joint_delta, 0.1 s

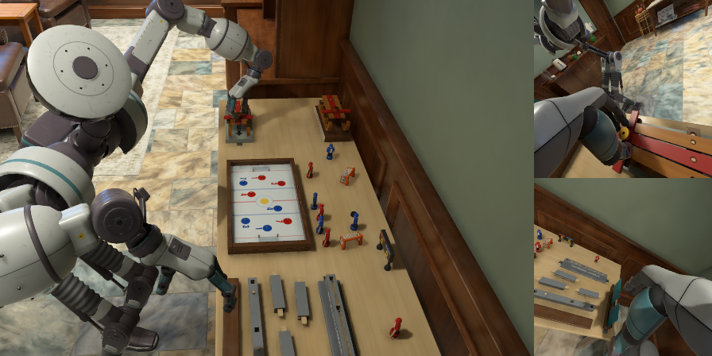R joints 55 108 -1 131 93 -67 42, 542 -400 367, 0 0 -100, 100 0 0, 119, tips 21 -14 152, 30 130 154, 6 130 155. L joints 27 115 -37 84 -35 88 26, 380 751 111, 0 0 -100, 55 83 0, 33, tips 21 -31 153, 33 -85 155, 9 -83 154. Torso joints 361. Base. Camera 766 -932 1127, -12 77 -63, 99 16 2

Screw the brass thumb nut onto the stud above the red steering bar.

R499500501500500500500500t500500500i500500500m500500500 L501501498500502499501501t500500501i501500499m500498501 B500500500
